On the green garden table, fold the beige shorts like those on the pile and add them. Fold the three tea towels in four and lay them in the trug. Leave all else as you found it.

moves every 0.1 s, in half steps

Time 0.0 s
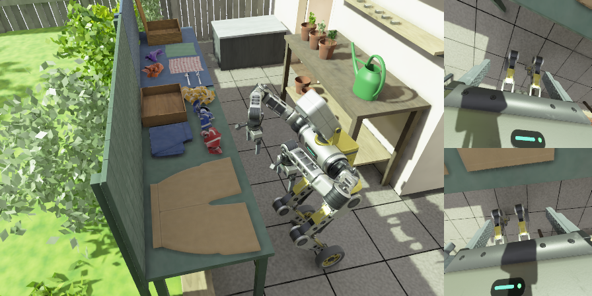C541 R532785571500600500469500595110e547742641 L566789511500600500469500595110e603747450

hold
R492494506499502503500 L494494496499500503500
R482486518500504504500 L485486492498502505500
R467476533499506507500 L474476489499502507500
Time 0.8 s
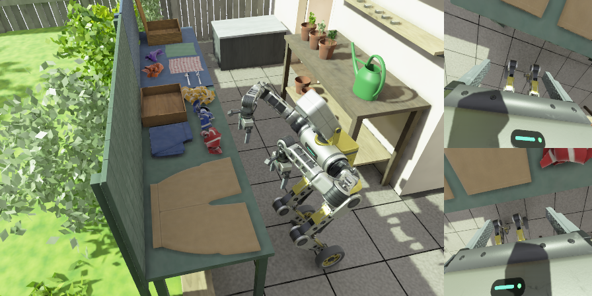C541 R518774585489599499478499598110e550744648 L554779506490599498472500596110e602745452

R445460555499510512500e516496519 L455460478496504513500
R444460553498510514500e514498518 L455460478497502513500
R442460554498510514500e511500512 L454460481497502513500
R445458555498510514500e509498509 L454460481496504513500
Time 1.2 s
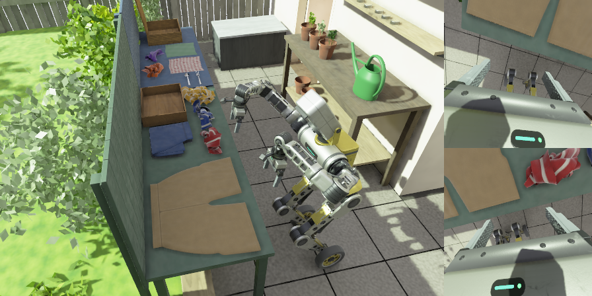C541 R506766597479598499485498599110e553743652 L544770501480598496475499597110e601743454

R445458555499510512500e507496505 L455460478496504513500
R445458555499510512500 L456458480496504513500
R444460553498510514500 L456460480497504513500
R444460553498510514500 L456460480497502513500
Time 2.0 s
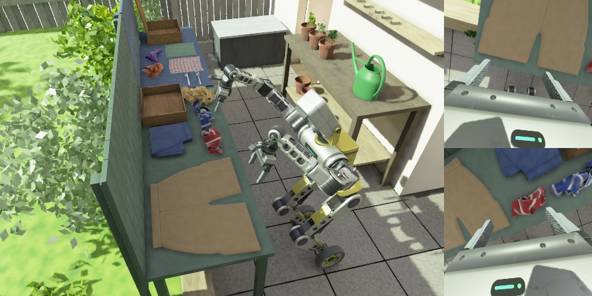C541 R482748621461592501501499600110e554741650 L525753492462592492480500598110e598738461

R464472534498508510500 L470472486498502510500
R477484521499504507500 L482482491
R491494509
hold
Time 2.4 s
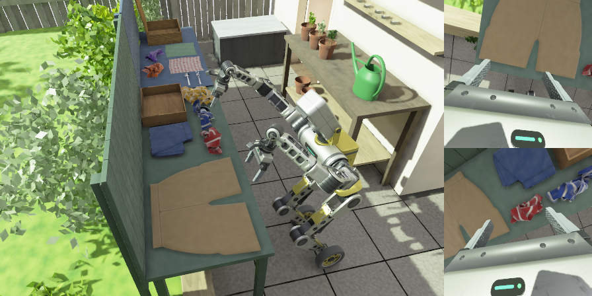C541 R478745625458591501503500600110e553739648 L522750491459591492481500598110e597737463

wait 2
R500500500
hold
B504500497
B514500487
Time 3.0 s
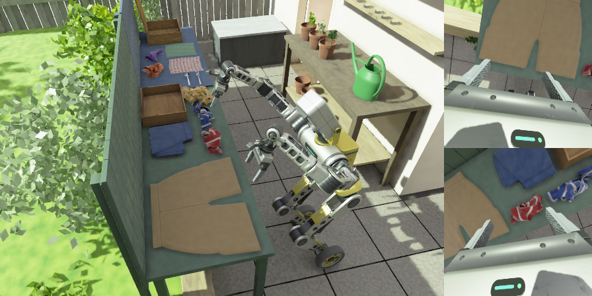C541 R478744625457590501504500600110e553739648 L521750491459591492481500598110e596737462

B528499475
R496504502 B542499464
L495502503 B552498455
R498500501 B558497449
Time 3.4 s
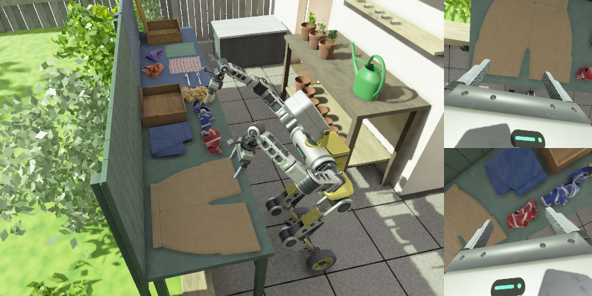C541 R470745636458590506513500599110e546739652 L499750498458591496491500600110e571737462

R499500503 B561497446
B560497447
B556498451
B548498458
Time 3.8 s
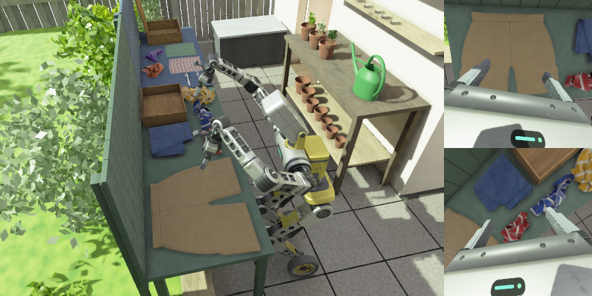C541 R458745655459591512529500596110e536739658 L465750514459591503507500600110e530737468

B537498467
R502498499 B524499478
L504498498 B510500490
R502498495 L504498495
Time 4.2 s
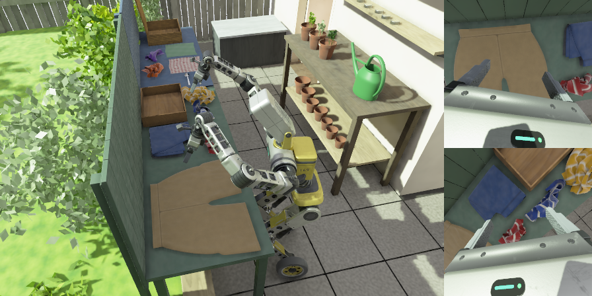C541 R453745664461591515536500593110e532739661 L450750524459591506514500599110e512737472

hold
R500500500
hold
hold
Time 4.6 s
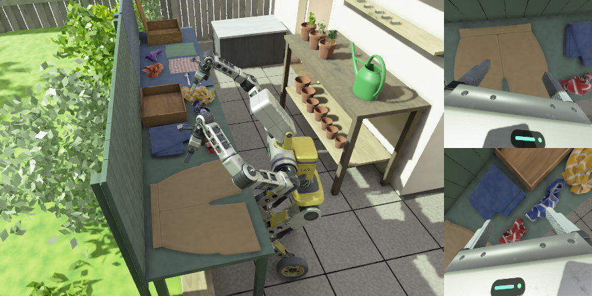C541 R454745663460591515536500593110e532739661 L451750523459591506514500599110e513737472

R500500500
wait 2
L510504515499498498460
L522510534500496496460
L536516553501496493460
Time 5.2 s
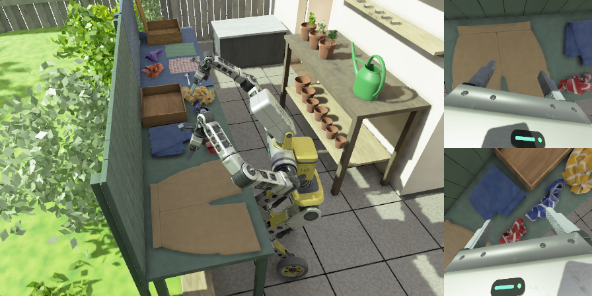C541 R454745663460591515536500593110e532739661 L453751526460591505512500599074e513736473

L545524565500494491476
L547528570500492491500
L548532572501492488500e492490538
L547534570501492488500
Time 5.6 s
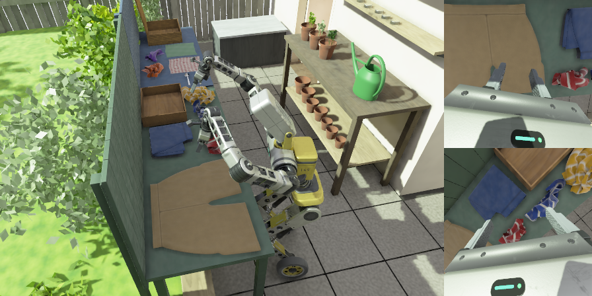C541 R454745663460591515536500593110e532739661 L463757541466594503507499600050e511735480

L546538568501492488500
L546542567501492488500
L545544565501492488500
L545548562501492488500
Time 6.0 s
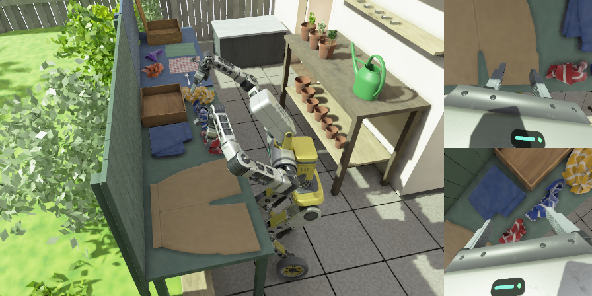C541 R454745663460591515536500593110e532739661 L473765555474597502500498600050e508735489

L543552561501492488500e492506542
L542554559501492488500
L541556558501492488500
L539560554503490487500
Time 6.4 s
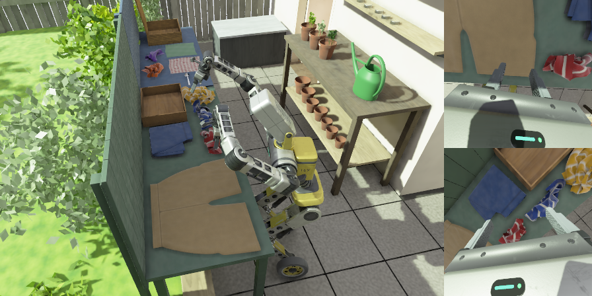C541 R454745664460591515536500593110e532739661 L483777568483598500494499600050e506737499

L537566551502490486500
L537568546500490487500
L535572543500490487500
L534574539502490486500e487528531
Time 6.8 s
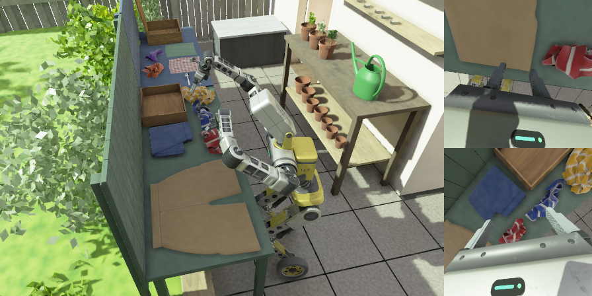C541 R454745663460591515536500593110e532739661 L491792579493600499486499599050e503743507

L530578536502490486500e486530530
L525580530500494491500e487534527
L522584525500498496500e487536523
L516584519e488536520
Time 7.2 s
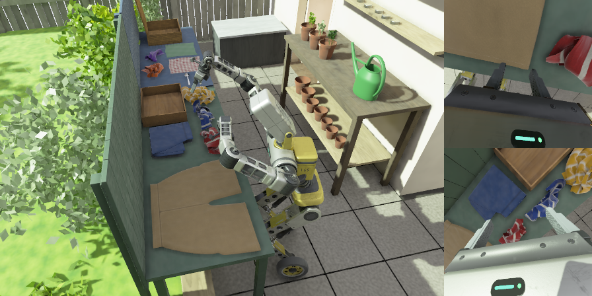C541 R454745664460591515536500593110e532739661 L496809585500600500481500598050e500750514

L513582516e489536517
L510568511e491530514
L505550506e495520507
L501526502
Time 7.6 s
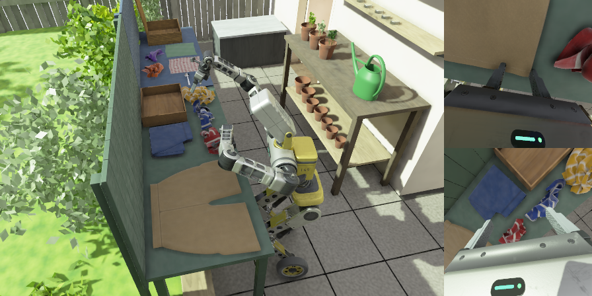C541 R454745663460591515536500593110e532739661 L498824588500600500481500598050e498756517

hold
hold
hold
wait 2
L500502500
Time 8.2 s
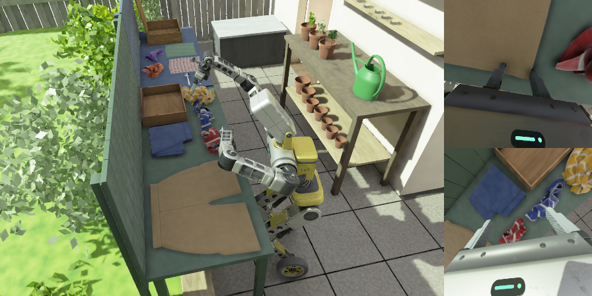C541 R454745663460591515536500593110e532739661 L498825588500600500481500598050e498757517

L500506500
L502508499
L502508499
L500508500
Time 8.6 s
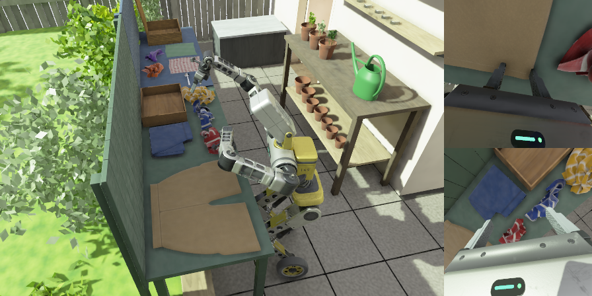C541 R454745663460591515536500593110e532739661 L499827588500600500481500598050e498758517

L498508501
L498510501
L500510500
L500510500
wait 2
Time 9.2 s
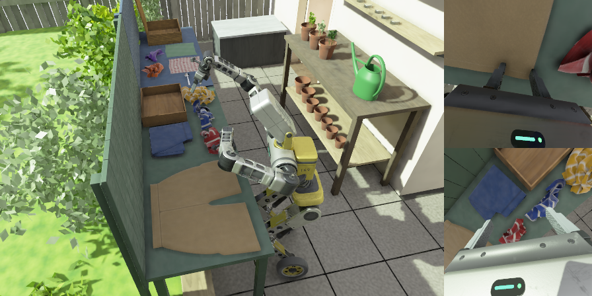C541 R454745663460591515536500593110e532739661 L499827588500600500481500598050e497758517

L499510498502500499494
L500508496
L502508495500500500494
L503508492
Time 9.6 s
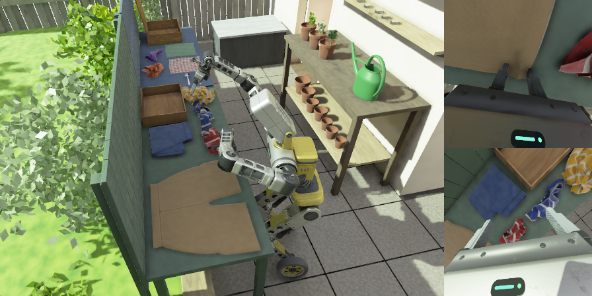C541 R454745663460591515536500593110e532739661 L499827587500600500481500598039e497758517

L503506492500500500493
L502506490
L500508491500500500494
L502508490
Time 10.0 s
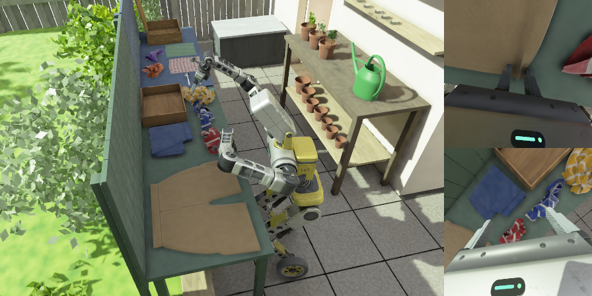C541 R454745663460591515536500593110e532739661 L499827586500600500481500598026e497758515

L502508490500500500494
L502506490
L501508493500500500494
L502508490
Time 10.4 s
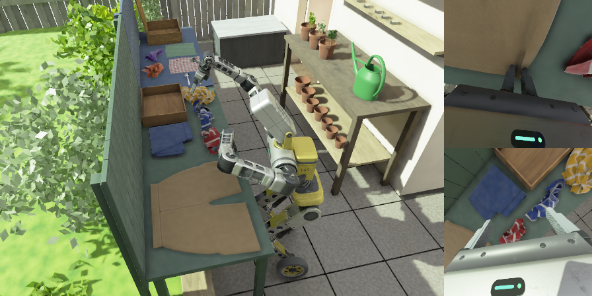C541 R454745663460591515536500593110e532739661 L499827584500600501481500598014e497758514

L502508490500500500493
L501508488500500500493
L502506490
hold
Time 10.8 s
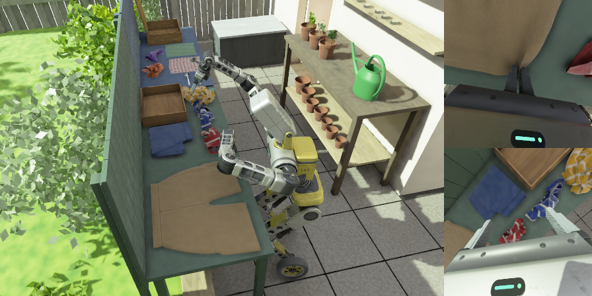C541 R454745663460591515536500593110e532739661 L500827583500600501481499598007e497757512

L501508497
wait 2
L500498496497500499500
L501484493
L499468489
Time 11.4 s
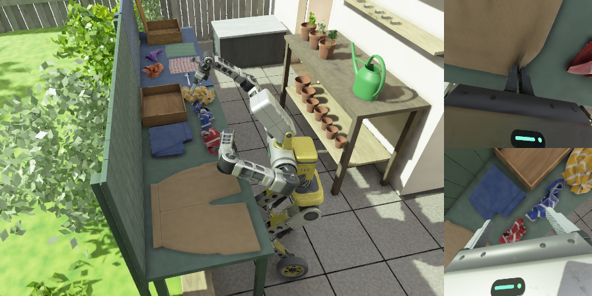C541 R454745663460591515536500593110e532739661 L500825582500600500481500598006e497757512

L498456487
L497452486
L496452484497502499500
L494454480497508499500
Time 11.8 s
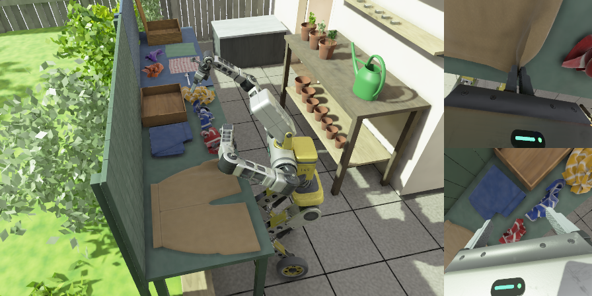C541 R454745663460591515536500593110e532739661 L499815578500600499482501598006e498753508

L496454479500512500500
L495456478500512500500
L496458475500512500500
L494458471500512500490e509480473
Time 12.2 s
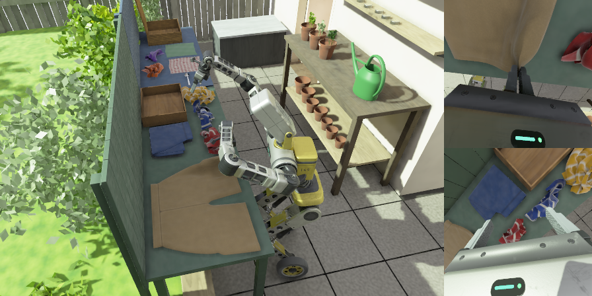C541 R454745663460591515536500593110e532739661 L498805573500600499492501600005e499749502

L494460471500512500500
L495468478499508498500
L496478484500506500500
L498490492
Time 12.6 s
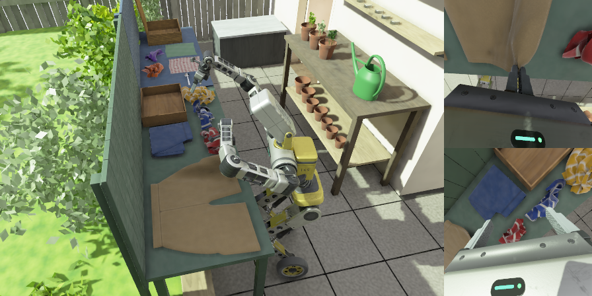C541 R454745663460591515536500593110e532739661 L497799569500600500498500600004e500746497

hold
L500500500
L500500500
B500500501
B500500509
B500500524
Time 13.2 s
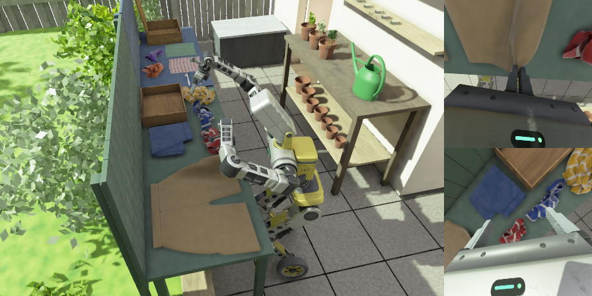C541 R453745662460591515535500594110e531739661 L497799568500600499497501600004e501746496

R499500498 L499500498 B500500541
R498500496 B500500555
R498500496 B500500564
B500500568
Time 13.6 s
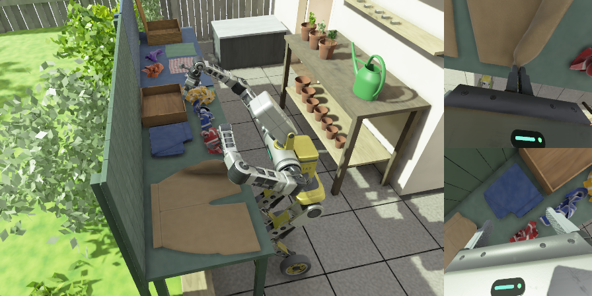C541 R438745641458591508520500598110e515739652 L496799555500600499482501598004e511746485

R499500498 B500500566
B500500559
B500500548
R501500502 B500500534
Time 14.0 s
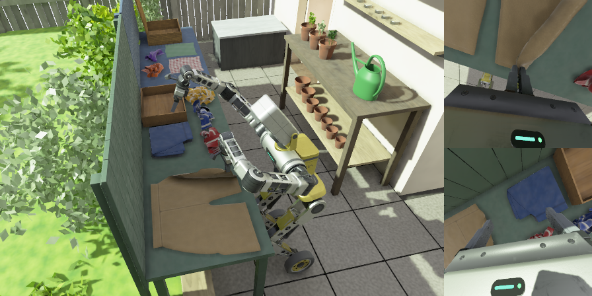C541 R425745614458591501502500600110e499739639 L497799540500600500464500593004e524746474

R502500504 B500500517
hold
R500500504
hold
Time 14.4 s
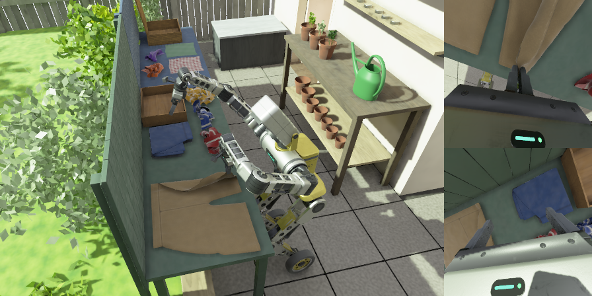C541 R423745610458591500499500600110e497739637 L498799538500600500462501592004e527746472

L500500500
hold
hold
hold
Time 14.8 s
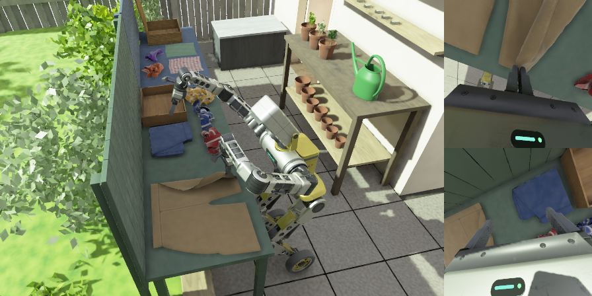C541 R423745610458591500499500600110e497739637 L498799538500600500462501592004e527746472

hold
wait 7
R498506483500500500460
R494516462501498502460
R489526440499496503460
